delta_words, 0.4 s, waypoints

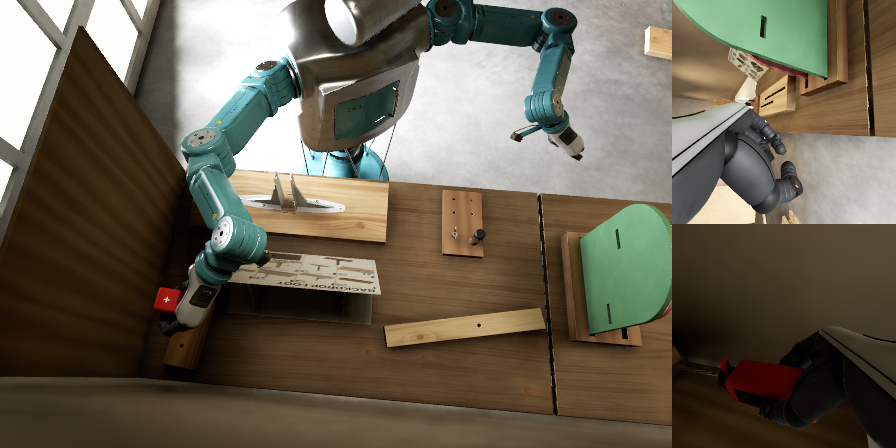R -296 828 131, -69 71 11, -19 -3 -98, 36, tips 16 19 124, 22 70 125, 4 71 125. L 630 1066 602, 34 87 36, -73 0 69, 5, tips 18 -33 106, 18 -62 107, 6 -44 74. Base. Camera 1294, 1 94 33, 100 -1 0

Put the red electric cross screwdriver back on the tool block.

R left 97 down 101 near 42 cw 4 close 16t502533490i498478492m500489496 L right 0 tipaway 0 open 1t500500500i499500500m500500500 B500500500
